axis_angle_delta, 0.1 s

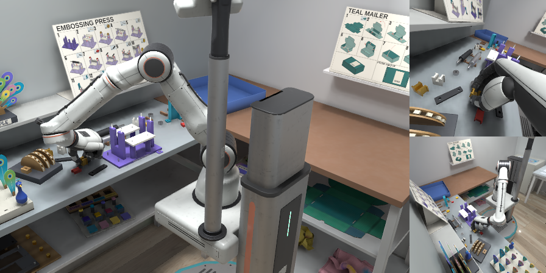R 577 199 26, 36 -10 -93, 6 -99 13, 17, tips 22 46 177, 34 86 178, 9 84 178, -14 57 94, -30 55 85. Base. Camera -752 971 889, 60 -66 -46, -73 -68 2

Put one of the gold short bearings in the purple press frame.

position: 0.0 0.0 0.0; gripper: 0.1; thumb: 0.1 1.4 -0.4; index: -0.2 -0.4 -0.2; middle: 0.0 -0.4 -0.3; ring: 0.0 0.0 -0.4; little: 0.1 0.0 -0.4
base: 0.0 0.0 0.0
